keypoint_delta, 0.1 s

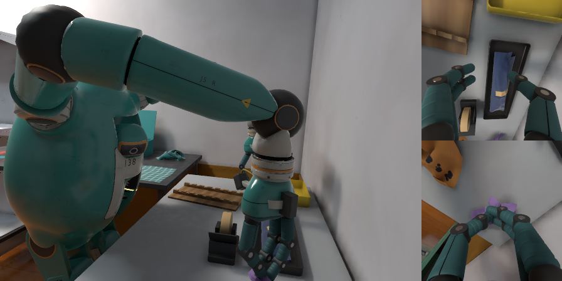R 92 258 381, -1 100 1, 84 0 54, 0, tips 0 -5 145, 12 -1 144, -12 7 147. L 179 281 926, 10 100 -2, 98 -10 -16, 58, tips 0 38 146, 12 -37 147, -12 -37 147. Base. Camera 420, 1 17 99, 100 -5 0

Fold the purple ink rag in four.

R498470505499500497498500499t500515492i500494497m500486494 L500500500504500499496501501t500500500i500500500m500500500 B500500500
